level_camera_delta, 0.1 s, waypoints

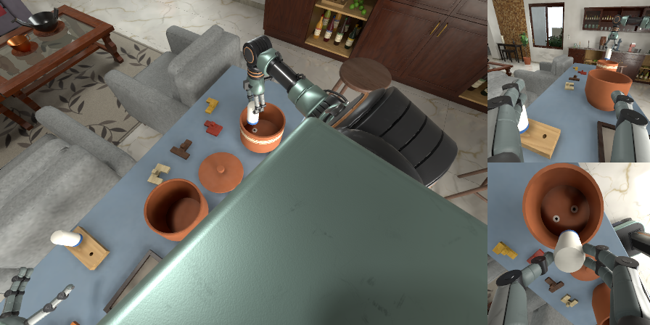R 42 634 603, 0 100 0, 42 0 -91, 42, tips 0 -31 145, 12 28 146, -12 30 146. L -557 669 -26, 28 9 96, 96 -2 -28, 126, tips 0 75 145, 12 -74 147, -12 -74 147. Base. Camera 915, 0 88 47, 100 0 0

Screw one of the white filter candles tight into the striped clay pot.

R499499500500501500486t500514497i500491498m500489497 L499501500500500500500 B497495459
